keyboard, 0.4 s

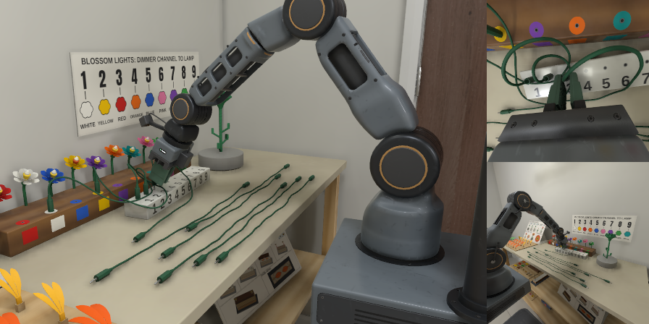R -200 294 978, -45 88 16, 35 0 94, 11. Base. Camera 366, 0 25 97, 100 0 0

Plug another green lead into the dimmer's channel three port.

> f10 x11
